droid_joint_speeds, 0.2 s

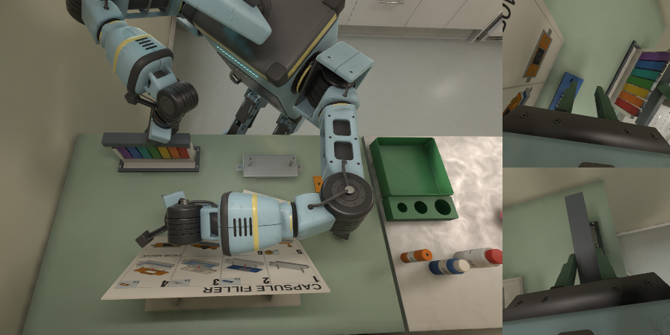R joints 143 7 -106 106 -92 98 139, 474 -51 141, 40 -40 -83, -71 -70 0, 35. L joints 131 41 -106 89 -58 65 13, 561 152 104, -2 -48 -88, -45 -78 43, 34. Torso joints 393. Base. Camera 576 396 799, -33 -24 -91, -68 73 6

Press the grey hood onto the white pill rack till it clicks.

[-0.04, 0.01, 0.00, 0.05, -0.01, -0.03, 0.06, 0.75, 0.00, 0.00, 0.00, 0.00, 0.00, 0.00, 0.00, 0.69, 0.000, 0.000, 0.000, 0.00]
